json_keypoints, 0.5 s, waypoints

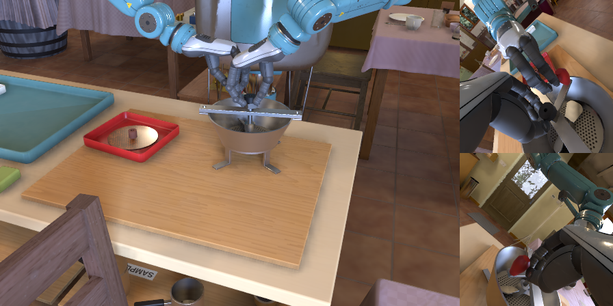R 418 -105 159, 17 41 -90, 35 83 44, 3, tips 16 42 121, 21 58 123, 4 61 124. L 479 -79 155, -1 0 -100, 26 97 0, 14, tips 15 -33 123, 21 -66 125, 4 -59 124. Base. Camera 1299 -175 521, -85 6 -52, 6 100 2
{"right": {"points": [398.2, -154.1, 267.1, 414.4, -114.6, 154.4, 422.2, -95.9, 164.3], "thumb": [16.1, 41.7, 120.9], "index": [20.8, 57.7, 123.5], "middle": [4.4, 60.9, 123.5]}, "left": {"points": [479.7, -78.9, 275.4, 483.3, -62.5, 155.3, 474.3, -95.8, 155.4], "thumb": [15.4, -32.7, 123.4], "index": [21.3, -65.6, 125.2], "middle": [4.0, -58.6, 124.2]}, "base": [0.0, 0.0, 0.000]}

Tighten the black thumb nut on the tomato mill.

{"right": {"points": [399.4, -153.0, 277.9, 409.3, -128.4, 157.3, 429.4, -80.1, 182.9], "thumb": [15.2, 17.8, 124.7], "index": [20.8, 76.0, 125.5], "middle": [4.3, 76.3, 125.8]}, "left": {"points": [480.7, -77.5, 287.9, 489.0, -47.8, 167.8, 471.0, -107.2, 167.9], "thumb": [15.5, -17.9, 124.2], "index": [21.2, -77.6, 125.6], "middle": [4.1, -75.3, 125.1]}}
